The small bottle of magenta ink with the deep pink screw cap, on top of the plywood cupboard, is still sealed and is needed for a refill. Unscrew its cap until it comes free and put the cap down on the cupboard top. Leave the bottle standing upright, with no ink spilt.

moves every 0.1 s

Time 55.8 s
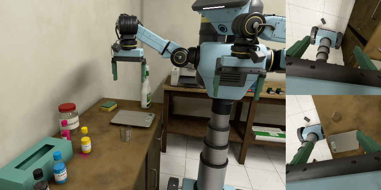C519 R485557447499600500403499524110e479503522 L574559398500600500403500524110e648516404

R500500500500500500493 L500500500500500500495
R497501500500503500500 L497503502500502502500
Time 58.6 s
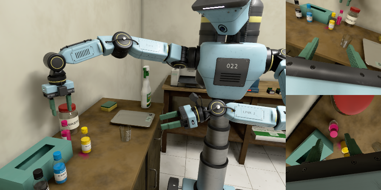C519 R414591438500600500569500573051e474525482 L518595425403526502503501600072e644580410

R501514499 L500500500
R501520499500500500495
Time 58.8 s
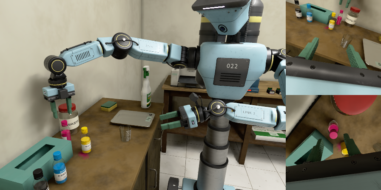C519 R414595438500600500569500573046e473526482 L518595425403526502503500600072e644580410

R501521499
R501519500500500500496
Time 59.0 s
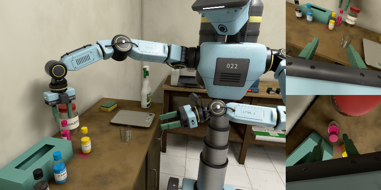C519 R415599438500600500569500573042e473528482 L518595425403526502503500600072e644580410

R500514500
R500510500
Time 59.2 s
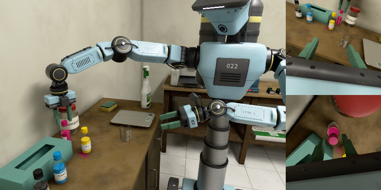C519 R415602438500600500569500573042e473530481 L518595425403526502503500600072e644580410

R500506500
R500502500
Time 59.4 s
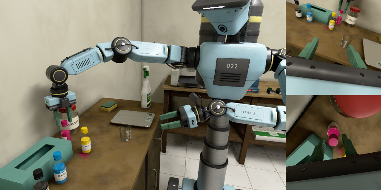C519 R415603438500600500569500573042e473530481 L518595425403526502503500600072e644580410

hold
R500499500500500500460
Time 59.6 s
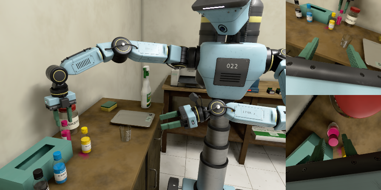C519 R415603438500600500569500573042e473530481 L518595425403526502503500600072e644580410

R500500500500500500460
R500500500500500500462
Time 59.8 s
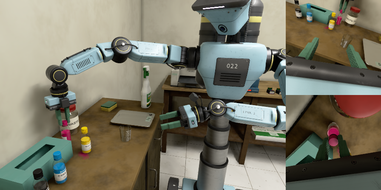C519 R415603438500600500569500573023e473530481 L518595425403526502503500600072e644580410

hold
hold
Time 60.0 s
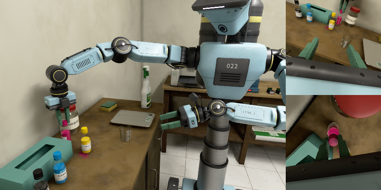C519 R415603438500600500569500573022e473530481 L518595425403526502503500600072e644580410

hold
R500495500
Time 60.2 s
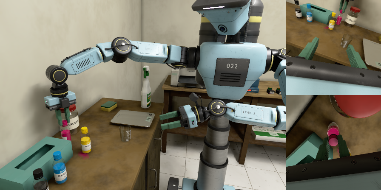C519 R415603438500600500569500573022e473530481 L518595425403526502503500600072e644580410

R501490500
R507485501e501482508
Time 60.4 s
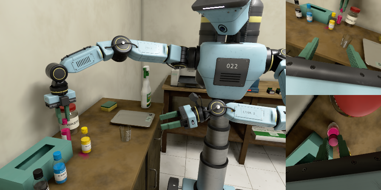C519 R415601438500600500569500573022e473529482 L518595425403526502503500600072e644580410

R515482502
R527484504
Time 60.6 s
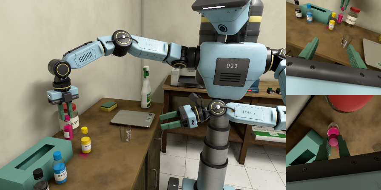C519 R419596439500600500569500573022e473523485 L518595425403526502503500600072e644580410

R537489507
R545492506
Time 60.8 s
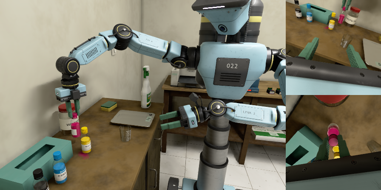C519 R428594441499600500569501573022e473516493 L518595425403526502503500600072e644580410

R549494502e508472522
R550494496
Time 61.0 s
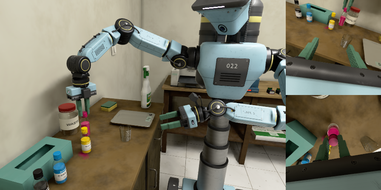C519 R439593441499600500569501573022e475510498 L518595425403526502503500600072e644580410

R549493491
R548493486
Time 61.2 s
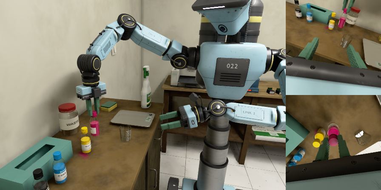C519 R450592438499600500569501572022e477505500 L518595425403526502503500600072e644580410

R547493482 L499500500500500500497
R546493480 L495502500
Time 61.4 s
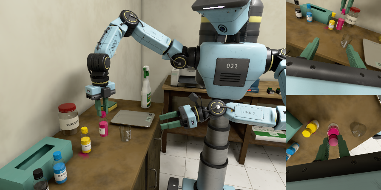C519 R460590434499600500569500572022e480501498 L517595425403526502503500600069e644580410

R546494481e514482484 L489505500
R547495484500500499500e512486487 L480509501
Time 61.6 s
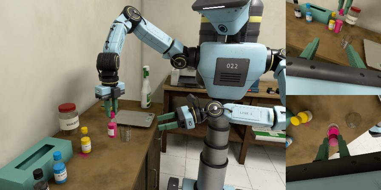C519 R470589430499600500569500572022e483497494 L514597425403526502503500600069e642580411

R548496487e507493492 L473511501500500500496
R545498491e502499495 L469510501
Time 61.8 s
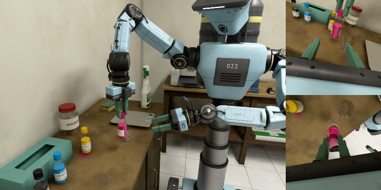C519 R481589428500600500569500573022e485495492 L507599425403526503503500600065e636580413

R541498494e503498494 L468508501
R535499495e506495492 L472505501
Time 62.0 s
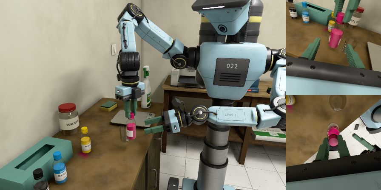C519 R490588427500600500569500573022e485494490 L500601426403526503503500600065e629579416

R528499496e504498493 L478502501
R520500498e499502497 L484500500
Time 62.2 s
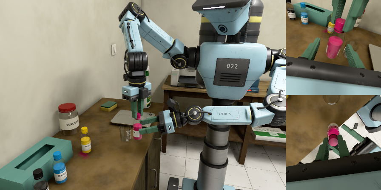C519 R495588426500600500569500573022e487494489 L496601426403526503503500600065e624577418

R512500499e498503499 L489500500
R506500499e499502499 L494500500
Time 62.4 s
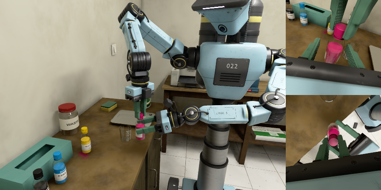C519 R498588426500600500569500573022e486494488 L494601426403526503503500600065e621576419

L499500500
R500499500
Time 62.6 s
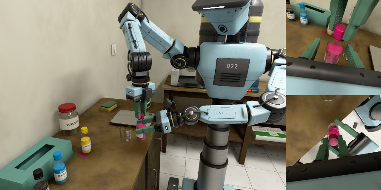C519 R498588426500600500569500573022e486494488 L494601426403526503503500600065e621576420

hold
hold
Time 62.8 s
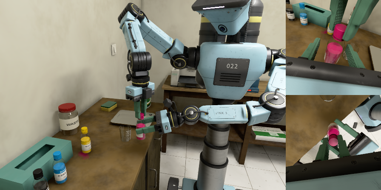C519 R498588426500600500569500573022e486494488 L494601426403526502503500600065e621576420

hold
L500500500500500500481
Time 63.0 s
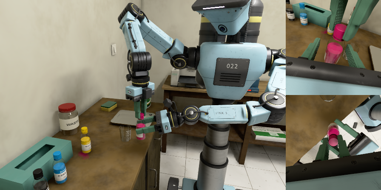C519 R498588426500600500569500573022e486494488 L494601426403526502503500600065e621576420

L500500502
L500500504500500500460
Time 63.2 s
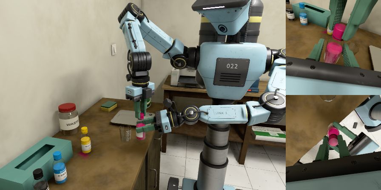C519 R498588426500600500569500573022e486494488 L494601426403526503503500600039e621576420

L500500503500500500460
L500500501500500500490
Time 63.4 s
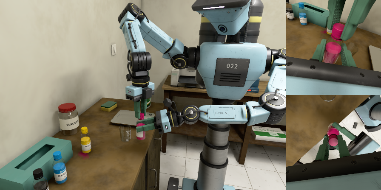C519 R498588426500600500569500573022e486494489 L494601427404526502503500600036e621576420

L500500501500500500490
R500500499500498500500 L500500501500500500490
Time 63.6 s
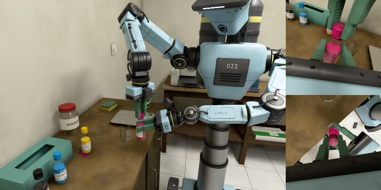C519 R498588426500600500568500573022e486494489 L494601427404526502502500600036e621576420

R500500499500487500500
R500499500500473500500
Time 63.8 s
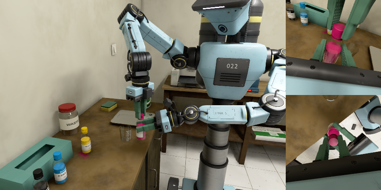C519 R498588426500600500559500581022e486495489 L494601426403526501501500600036e621577421

R500499500500458500500
R500499500499447500500
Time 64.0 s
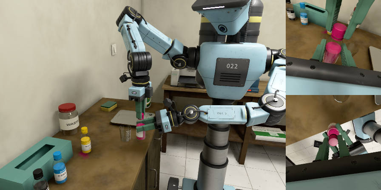C519 R498588426500600500528500596022e484498490 L494601427403526501501500600036e621578421

R500499500499444499500
R500499499499445499500
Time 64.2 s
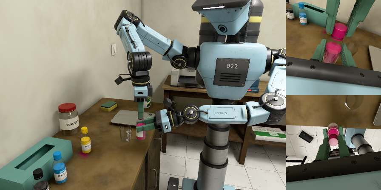C519 R498588426500600500485500599022e481501491 L494601427404526502502500600036e621577420

R500499499499446500500
R501499499499446500500
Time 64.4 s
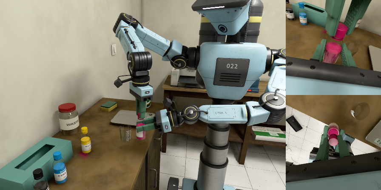C519 R498588426500600500447500585022e479504492 L494601427404526502502500600036e621576420

R500499500500446499500
R500499500500446499500
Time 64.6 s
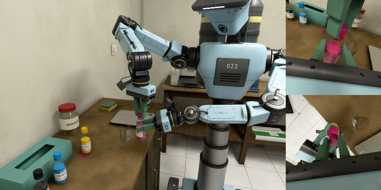C519 R498588426500600501417500556022e478507493 L494601427404527502502500600036e621576420

R500499499499446499500
R501499499499446500500
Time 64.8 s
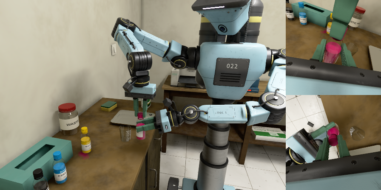C519 R498588426500600500402500518022e476509493 L494601427404527502502500600036e621576420

R501498500499446500500 L500500500
R500498500500445499500
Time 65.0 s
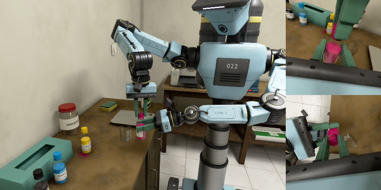C519 R498588426499600500403499477022e476510494 L494601427404526502503500600036e621576420

R500499500500445499500
R500499499500446499500
